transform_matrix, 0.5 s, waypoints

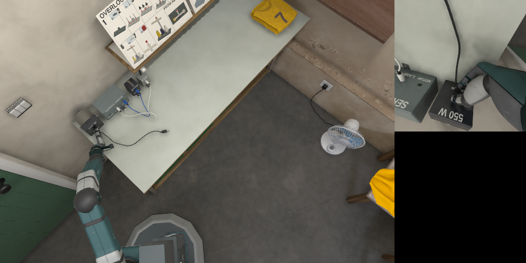R 249 -716 45, 20 -98 -3, 11 6 -99, 9, tips 14 30 125, 15 64 126, 7 43 66. Base. Camera -287 -170 1583, -1 -31 -95, -100 8 -2
matrix: -0.975 0.105 0.195 0.249 -0.191 0.055 -0.980 -0.716 -0.114 -0.993 -0.034 0.045; gripper: 0.009; thumb: 0.014 0.030 0.125; index: 0.015 0.064 0.126; middle: 0.007 0.043 0.066
base: 0.000 0.000 0.000

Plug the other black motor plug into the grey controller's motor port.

matrix: -0.974 0.107 0.198 0.246 -0.193 0.056 -0.980 -0.702 -0.116 -0.993 -0.034 0.048; gripper: 0.008; thumb: 0.015 0.030 0.125; index: 0.015 0.063 0.125; middle: 0.006 0.044 0.071
